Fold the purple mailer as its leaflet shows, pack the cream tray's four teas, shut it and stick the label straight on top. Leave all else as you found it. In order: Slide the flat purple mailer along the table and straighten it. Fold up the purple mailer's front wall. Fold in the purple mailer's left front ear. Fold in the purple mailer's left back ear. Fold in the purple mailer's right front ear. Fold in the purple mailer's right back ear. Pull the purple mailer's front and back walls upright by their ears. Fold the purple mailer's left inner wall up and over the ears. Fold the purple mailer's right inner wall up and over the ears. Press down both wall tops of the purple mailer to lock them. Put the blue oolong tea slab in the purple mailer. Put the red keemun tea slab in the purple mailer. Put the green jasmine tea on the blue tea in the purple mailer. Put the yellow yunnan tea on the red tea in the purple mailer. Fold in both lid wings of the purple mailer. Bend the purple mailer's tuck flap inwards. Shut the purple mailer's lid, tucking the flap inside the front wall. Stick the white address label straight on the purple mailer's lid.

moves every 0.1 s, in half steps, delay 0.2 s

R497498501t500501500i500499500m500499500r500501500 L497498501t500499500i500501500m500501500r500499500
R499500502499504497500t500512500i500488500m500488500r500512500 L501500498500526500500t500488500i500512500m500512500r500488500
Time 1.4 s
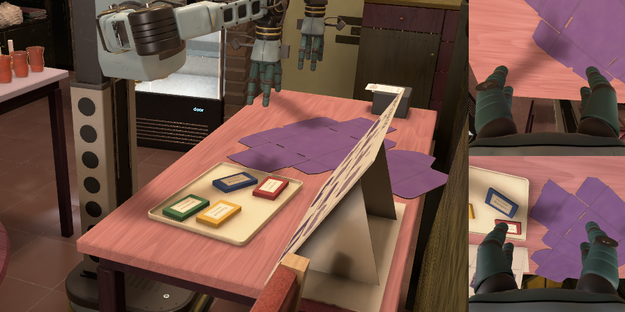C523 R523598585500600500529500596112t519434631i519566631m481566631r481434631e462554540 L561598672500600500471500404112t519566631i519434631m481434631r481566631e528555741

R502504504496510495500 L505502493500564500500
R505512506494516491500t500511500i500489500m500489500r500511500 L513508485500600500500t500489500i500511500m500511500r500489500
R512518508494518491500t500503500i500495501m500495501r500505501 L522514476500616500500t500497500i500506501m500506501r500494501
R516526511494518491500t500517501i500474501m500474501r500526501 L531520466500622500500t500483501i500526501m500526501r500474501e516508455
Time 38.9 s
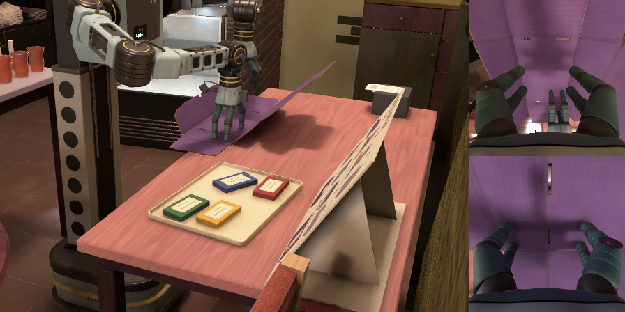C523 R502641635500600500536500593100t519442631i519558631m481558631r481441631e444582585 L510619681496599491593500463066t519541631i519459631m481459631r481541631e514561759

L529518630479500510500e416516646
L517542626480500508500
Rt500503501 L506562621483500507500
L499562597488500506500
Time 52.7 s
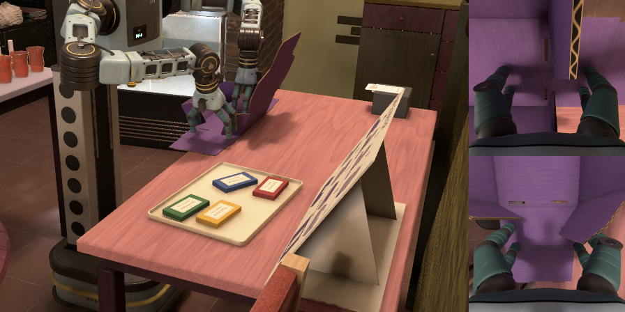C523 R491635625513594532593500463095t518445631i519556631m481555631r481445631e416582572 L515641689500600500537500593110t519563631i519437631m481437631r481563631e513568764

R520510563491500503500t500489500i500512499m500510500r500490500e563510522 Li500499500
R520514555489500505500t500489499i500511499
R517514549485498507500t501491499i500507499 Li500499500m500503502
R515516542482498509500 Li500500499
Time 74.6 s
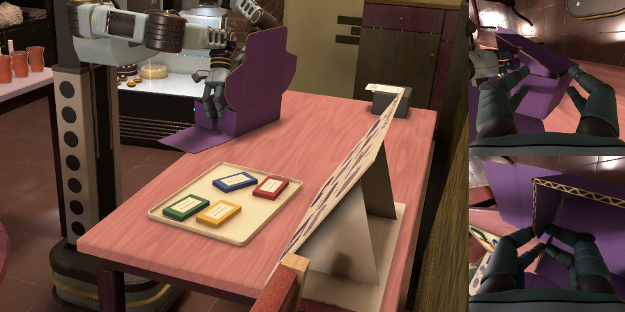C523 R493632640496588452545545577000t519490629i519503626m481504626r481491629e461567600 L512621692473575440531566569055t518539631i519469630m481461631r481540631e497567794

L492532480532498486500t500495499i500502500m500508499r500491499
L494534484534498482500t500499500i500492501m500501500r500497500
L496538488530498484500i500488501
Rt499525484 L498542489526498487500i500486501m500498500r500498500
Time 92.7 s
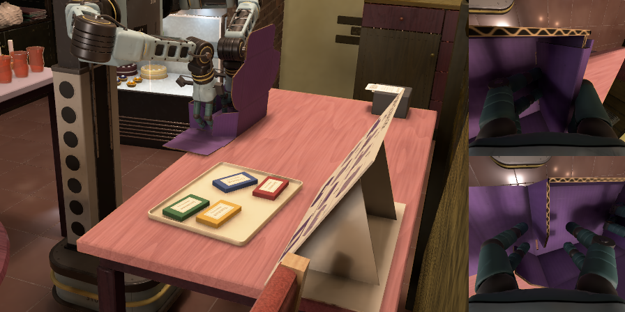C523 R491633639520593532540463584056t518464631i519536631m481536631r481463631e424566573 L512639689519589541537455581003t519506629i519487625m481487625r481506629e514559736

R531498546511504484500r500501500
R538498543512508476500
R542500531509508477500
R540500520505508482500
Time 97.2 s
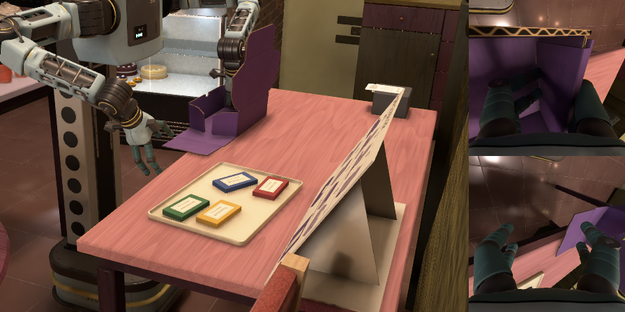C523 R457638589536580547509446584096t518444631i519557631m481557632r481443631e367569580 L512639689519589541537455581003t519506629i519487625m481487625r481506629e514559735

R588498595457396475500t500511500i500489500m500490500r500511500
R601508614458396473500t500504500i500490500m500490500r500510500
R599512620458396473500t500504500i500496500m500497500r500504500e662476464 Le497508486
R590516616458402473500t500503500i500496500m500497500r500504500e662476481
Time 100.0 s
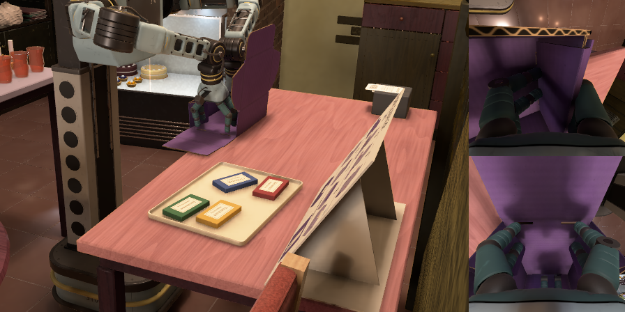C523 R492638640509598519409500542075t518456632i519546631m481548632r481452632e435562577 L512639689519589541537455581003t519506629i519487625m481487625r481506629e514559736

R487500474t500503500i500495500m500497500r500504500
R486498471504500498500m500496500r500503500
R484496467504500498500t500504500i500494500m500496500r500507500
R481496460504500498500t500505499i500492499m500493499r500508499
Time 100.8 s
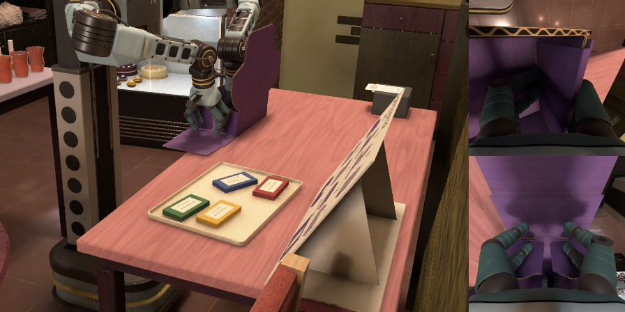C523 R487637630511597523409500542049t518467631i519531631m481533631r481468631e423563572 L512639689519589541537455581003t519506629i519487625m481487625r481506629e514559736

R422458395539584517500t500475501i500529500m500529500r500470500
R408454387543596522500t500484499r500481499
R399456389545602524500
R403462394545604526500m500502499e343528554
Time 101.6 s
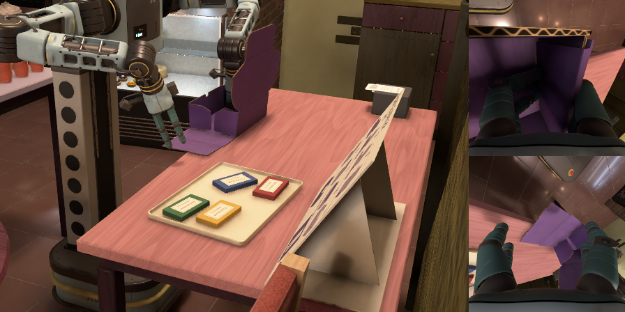C523 R462625596527585545477460589112t518434631i519566631m481566631r481434631e372569577 L512639689519589541537455581003t519506629i519487625m481487625r481506629e514559736

R484636477527562517500
R492622490513532509500
R497582498
R499546502
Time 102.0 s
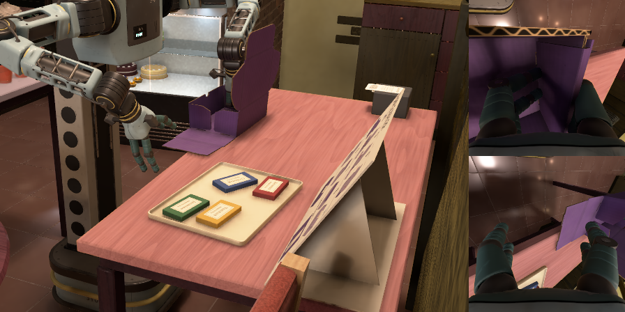C523 R457639588541578547529440574112t518434631i519566631m481566631r481434631e365571581 L512639689519589541537455581003t519506629i519487625m481487625r481506629e514559736

R501520503
hold
hold
hold
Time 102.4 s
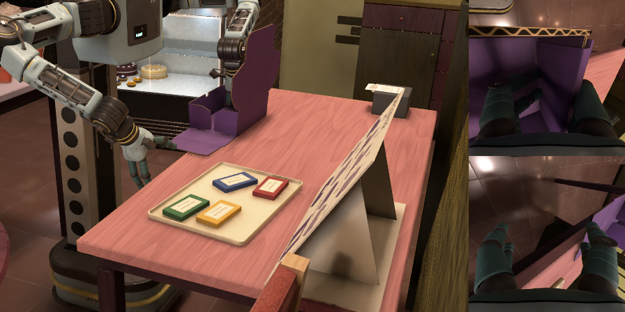C523 R456650588543578547533439572112t518434631i519566631m481566631r481434631e369570579 L512639689519589541537455581003t519506629i519487625m481487625r481506629e514559736

R500508500
R500518500
R498534499
R498544499e527490482
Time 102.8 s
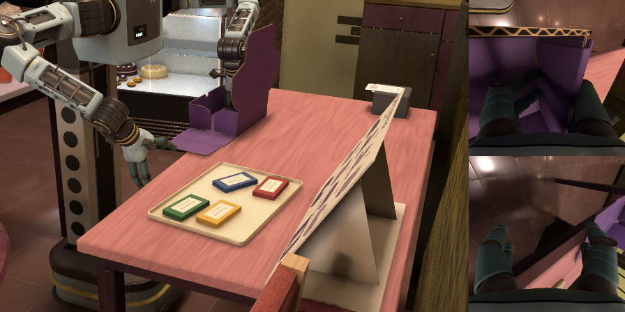C523 R456651588542578546533439572112t518434631i519566631m481566631r481434631e369570579 L512639689519589541537455581003t519506629i519487625m481486625r481506629e514559736

R500546500e534494482
R501544503e531494483
R505534511e526498487
R508524520
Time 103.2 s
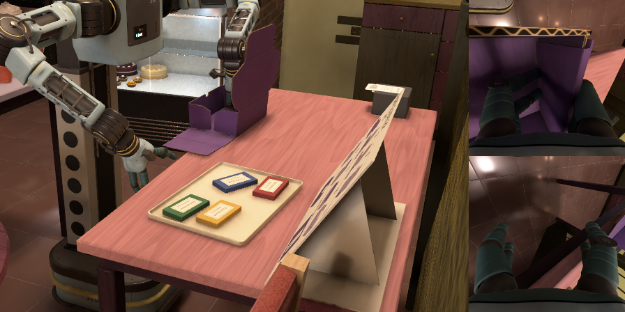C523 R456658587542578547533439572112t518434631i519566631m481566631r481434631e373569576 L512639689519589541537455581003t519506629i519487625m481487625r481506629e514559736

R513516526
R516508530
R513496524
R508480513
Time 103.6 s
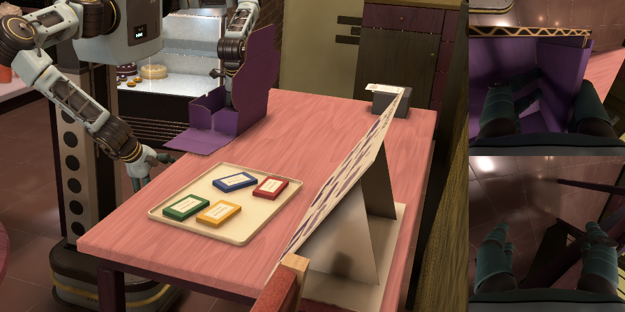C523 R458663591542578546533439572112t518434631i519566631m481566631r481434631e378569574 L512639689519589541537455581003t519506629i519487625m481487625r481506629e514559736

R505464506
R503450507
R504438508
R505430513
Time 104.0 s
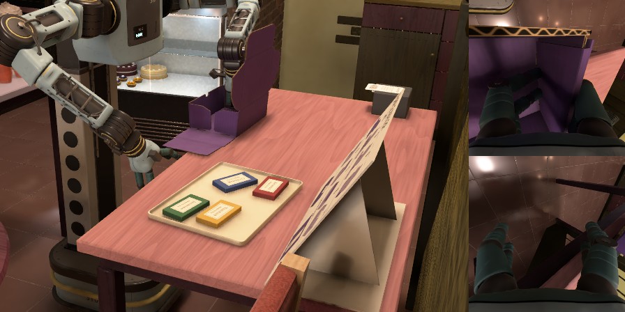C523 R459659593542578546533439572112t518434631i519566631m481566631r481434631e377569575 L512639689519589541537455581003t519506629i519487625m481487625r481506629e514559736

R510420521500500500500
R514418529m500501500
R512432528
R510454521
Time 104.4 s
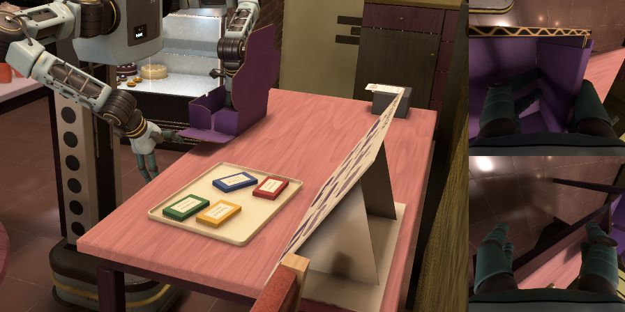C523 R460647595542578546533439572112t518434631i519566631m481565631r481434631e371568577 L512639689519589541537455581003t519506629i519487625m481487625r481506629e514559736

R506476512
Rm500502499
hold
hold
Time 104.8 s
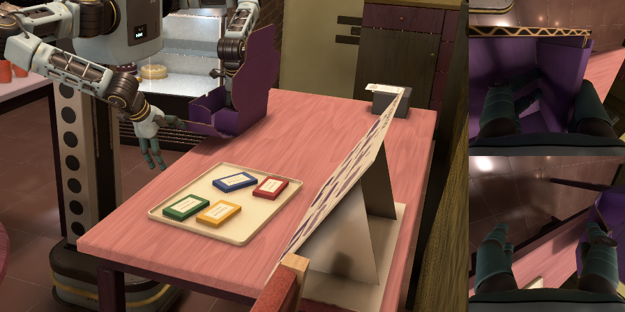C523 R462639599542578546533439572112t518434631i519566631m481565632r481434631e368567579 L512639689519589541537455581003t519506629i519487625m481487625r481506629e514559736

Rm500503499
hold
R505488511502500501500
R512470525502496504500
R521454544504494508500
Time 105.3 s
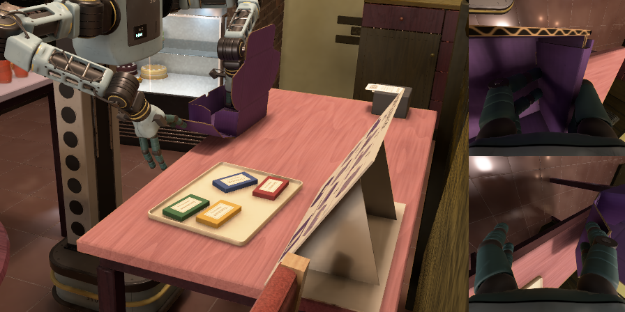C523 R462639599542578546533439572112t518434631i519566631m481566631r481434631e368567579 L512639689519589541537455581003t519506629i519487625m481487625r481506629e514559736

R531448558505492511500
R539450563505490513500m500503499
R548458565505488513500
R553466564506488512500m500502499
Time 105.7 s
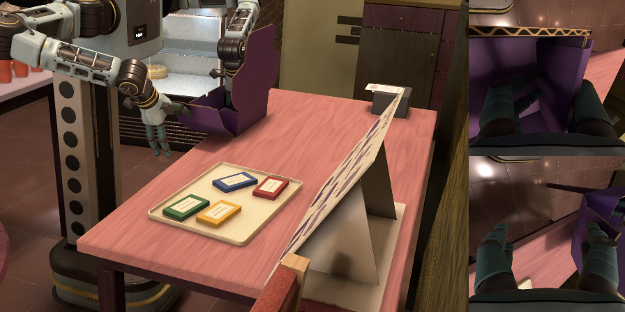C523 R466631606537579549534439572112t518434631i519565632m481566631r481434631e371567577 L512639689519589541537455581003t519506629i519487625m481486625r481506629e514559736

R556470563506490512500
R557472569506492509500
R559476573m500501499
R555480572t500512500i500489500m500488500r500512500
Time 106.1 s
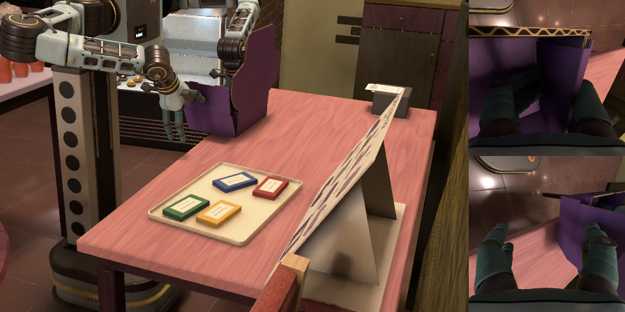C523 R474625617527580554534439572112t518434631i519565631m481567631r481434631e384567572 L512639689519589541537455581003t519506629i519487625m481487625r481506629e514559736

R546486564504500498500m500487500
R534492553505500496500t500511499i500490499m500488500r500511499
R527496545505500496500t500510499i500491499m500489500r500510499
R523496540505500496500t500511500i500491499m500488500r500511500e536496498
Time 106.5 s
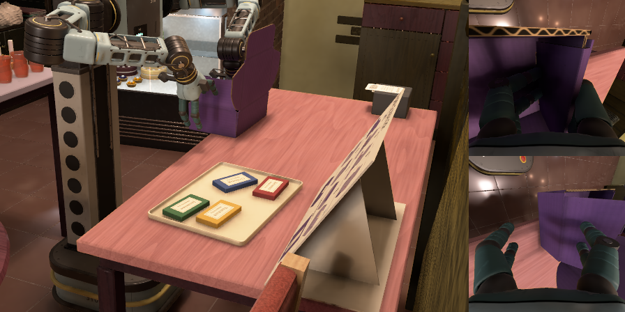C523 R483622629526579556533439571095t518445632i519555632m481557631r481444632e398567570 L512639689519589541537455581003t519506629i519487625m481486625r481506629e514559736

R521496536507500497500t500513500i500490499m500488500r500512500
R518500534t500512500i500489500m500489500r500512500
R514506529500500500500t500505500i500490500m500495500r500510500
R512512525491500503500t500504500i500495500m500495500r500505500
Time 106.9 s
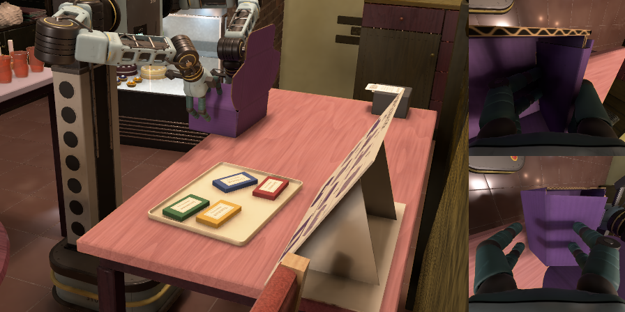C523 R487621636527576559532435569071t518458631i519545631m481542631r481455631e404567569 L512639689519589541537455581003t519506629i519487625m481486625r481506629e514559736

R511520522480500508500t500501500i500499500m500499500r500501500
R511528520471500514500t500505500i500495500m500493500r500505500
R509534516466500518500t500508499i500490499m500489499r500510499
R506538512467500516500t500508499i500489499m500489499r500511499
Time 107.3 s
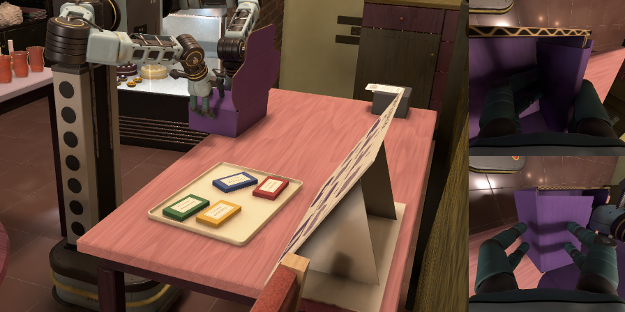C523 R489624640525580554534440573059t518463631i519538631m481537631r481462631e410567570 L512639689519589541537455581003t519506629i519487625m481486625r481506629e514559736

R504538508471500514500t500498500i500501500m500502500r500499500
R502538504476502510500t500495501m500506501
R502536504480500508500t500493501i500507501m500508501r500493501
R501526503484500506500t500497500m500506500r500496500
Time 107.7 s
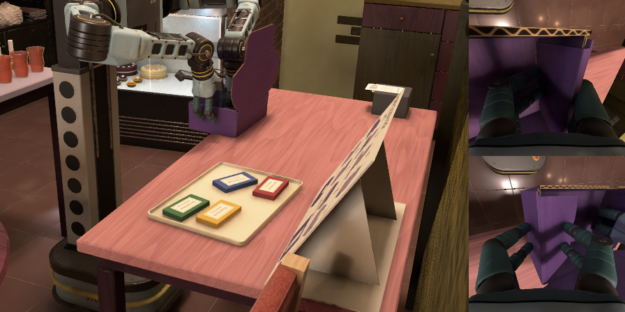C523 R489630641517591538538458582048t518468631i519532631m481531631r481468631e421566572 L512639689519589541537455581003t519506629i519487625m481486625r481506629e514559736

R500516500i500503500r500499500
Rt500501500i500501500
hold
Ri500498500m500499500
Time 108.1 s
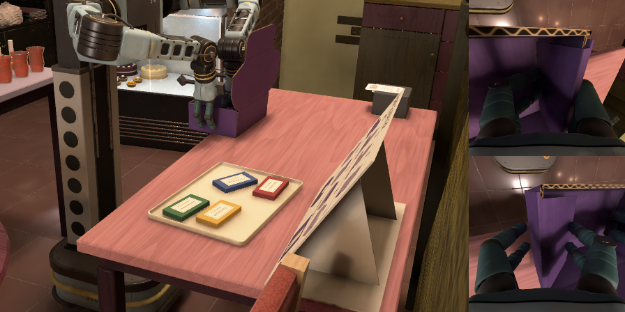C523 R490634641515594530539466586060t518463631i519539631m481539631r481463631e427566574 L512639689519589541537455581003t519506629i519487625m481486625r481506629e514559736

Rm500498500
Rt500506500i500501500m500500501r500506500
R500502500496500502500t500512500i500501500r500512500
R498502499492500504500t500512500i500501500r500512500
R498504496488500506500t500512500r500512500
R497504493488500506500t500505498i500491499m500491499r500507498
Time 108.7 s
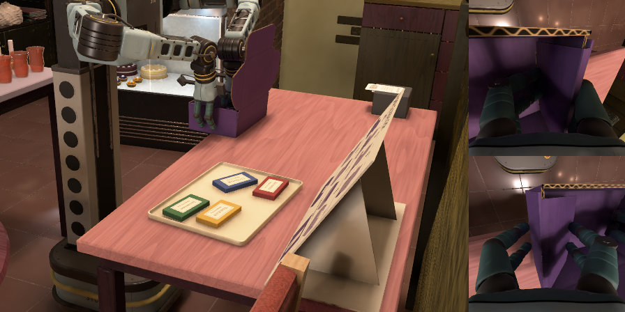C523 R490634641514594530539467586055t518469631i519540631m481540631r481468631e428566574 L512639689519589541537455581003t519506629i519487625m481486625r481506629e514559736

R496506492488500506500t500514495i500471495m500471494r500522492
R497506491487500505500t500523490i500455486m500455485r500535483
R495506489485500507500t500524489i500457483m500457483r500537480
R497502493487500505500t500524489i500468485m500469485r500537479e519484508
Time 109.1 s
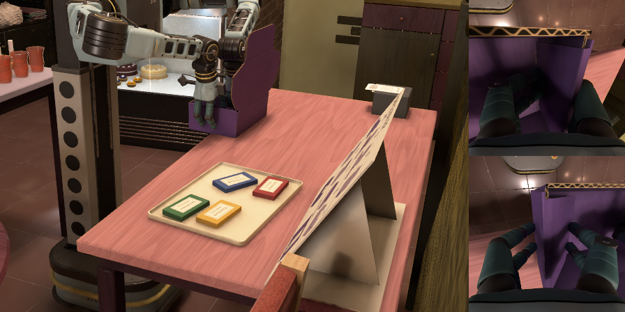C523 R489635640511597523541474588041t518478630i519535631m481535631r481478630e430565575 L512639689519589541537455581003t519506629i519487625m481486625r481506629e514559736

R496502495487500505500t500525489i500472486r500536478
R497502493488500506500t500524489
Rr500535477
R498504496495500504500i500470485m500471486
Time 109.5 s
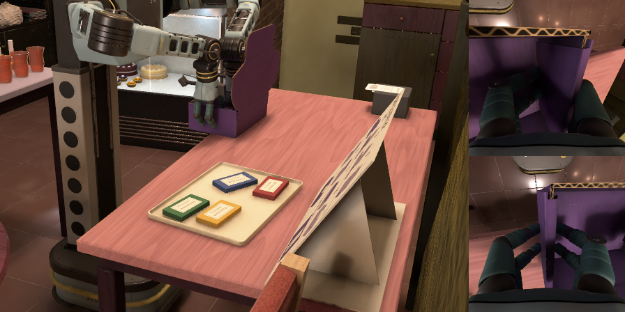C523 R488636638508598516541482589017t518486628i519518628m481519628r481486629e433563576 L512639689519589541537455581003t519506629i519486625m481486625r481505629e514559735

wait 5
R498506496
hold
L499512504503500499500
L499512504492500504500
L501510506480500511500
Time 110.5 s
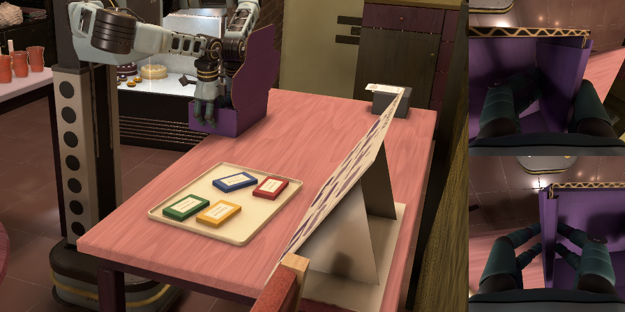C523 R488636638506599513542485590017t518487629i519519628m481519628r481487629e434562577 L512639689519589541537455581003t519506628i519486625m481486625r481505629e514559735

L501510506471500514500
L501508506467502516500
L501508503466502518500
L501508503465500519500t500479487i500521490m500521490
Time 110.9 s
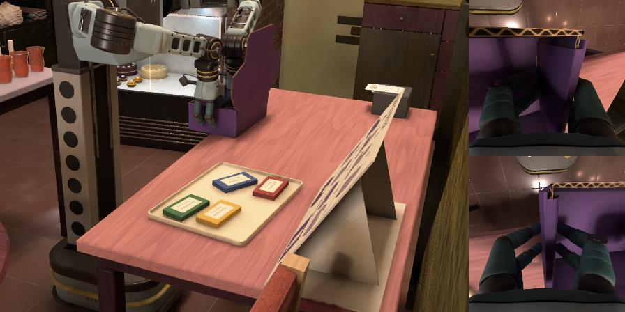C523 R488636638506599513541485590017t518487629i519520628m481520628r481487629e434563577 L512639689515594531539465585003t519505628i519486625m481486625r481505629e515559742

R496508495 L500508500463500518500
L500508500462500520500t500481488i500523489m500523489r500470477
R498512496 L501508498462502520500
R498516496 L499508497463500518500t500482489i500525487m500525487r500471478
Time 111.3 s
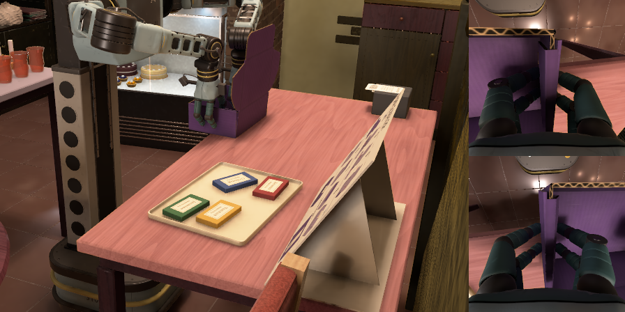C523 R488636638506599513542485590017t518487629i519519628m481519628r481487629e434563577 L512639690505599510542489590003t519503627i519484627m481485626r481503628e515561756

R498520496 L498508496475500512500
R498522496 Lt500483490i500526486m500526486r500473480
R496524495i500468483m500468483
R496522495 L498504492
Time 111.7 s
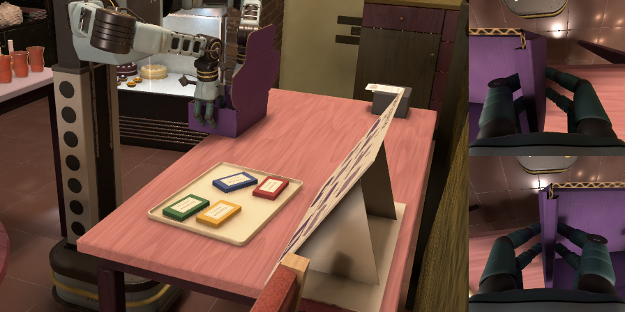C523 R488636638506599513542485590017t518487629i519519628m481519628r481487629e434563577 L512640690495599490542511590003t519502627i519483628m481483627r481502627e512564768

R498520496 L498502492t500484491i500527485m500527485r500474481
R498514496 L497498493e501492496
R498510496 L497494493
R497508498 L497492493
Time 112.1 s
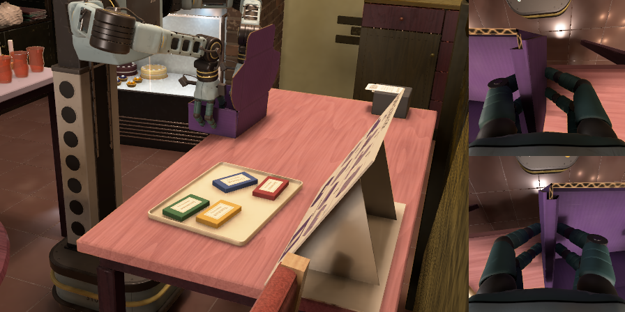C523 R488636638506599513542485590016t518487629i519519628m481519628r481487629e434563577 L512640690495599488542513590003t519502627i519483628m481483628r481502627e512564769

R497508498
L496492495i500528484m500528484r500474483
hold
hold
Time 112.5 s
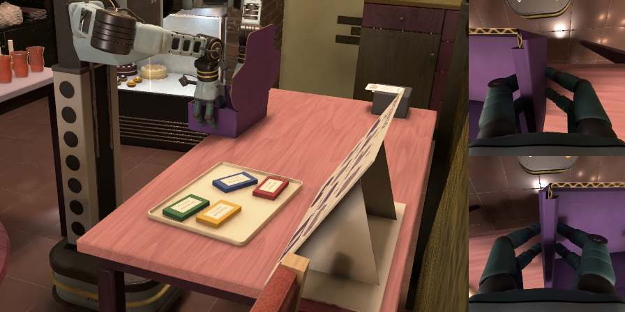C523 R488636638506599513542486590016t518487629i519519628m481519628r481486629e434563577 L512639689495599489542513590003t519502627i519483628m481483628r481502627e512563769

hold
R497506498503500499500t500524486i500466481m500466482r500537474 L498500496t500482489i500531480m500531480r500472479
R496502495508500496500t500526485i500464479m500464479r500539471 L498502496t500481489i500533478m500533478r500470477
R496500495512500494500t500526484i500463478 Lt500481488i500533477m500534477
R495498494515500493500 L497502498i500534477
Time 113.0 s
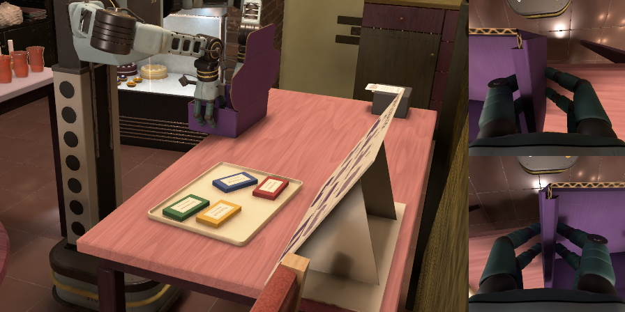C523 R488636638506599513542485590016t518487629i519519628m481519628r481486629e433563576 L512639689495599489542513590003t519502627i519483628m481483628r481502627e512563769

R495498497513500495500
R497498498512500494500
R497498498511500495500 L497500501
R498498499511500495500
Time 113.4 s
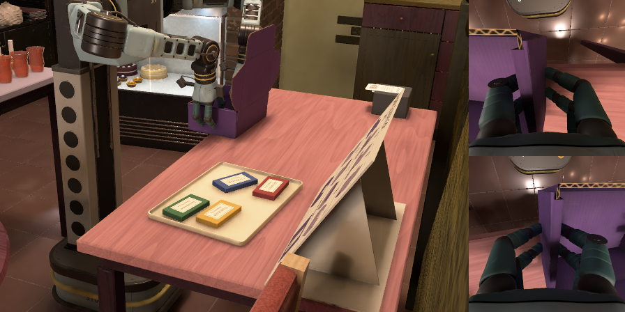C523 R488636636510597521541477588014t518488628i519519628m481518628r481488629e428564574 L512639689495599488542513590003t519502627i519483628m481483628r481502627e512563769

R498500499511500495500t500523487 Lt500482489i500534476m500534476r500471478
R497500501512498494500
R497500501512498494500i500469480m500469480r500535473
R499500502511498495500t500519489i500472482m500472482r500532475
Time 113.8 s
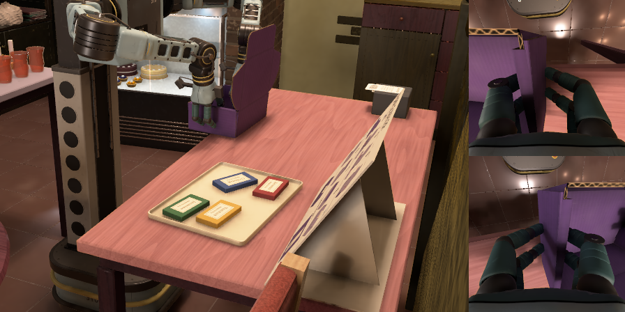C523 R488636636512596526541471587009t518490627i519515627m481515627r481490628e425565573 L512639689495599488542513590003t519502627i519483628m481483628r481502627e512563769

R499500502508500496500 Lm500534475r500471479
hold
Ri500470480m500471481r500532476
R499498504 Lt500483490i500534475r500472480
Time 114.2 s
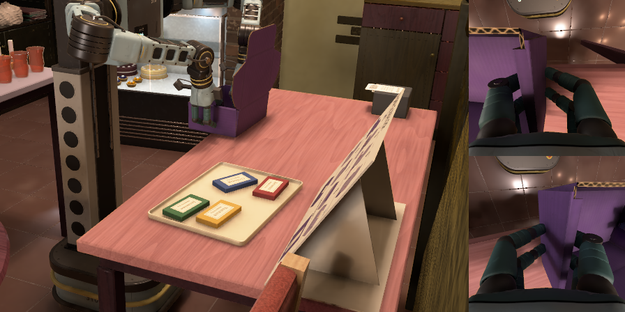C523 R488636636515594532539465585004t518493626i519513627m481513627r481492627e421566572 L512640689495599488542513590003t519502627i519483628m481483627r481502627e512563769

hold
hold
B503497500
B512489500
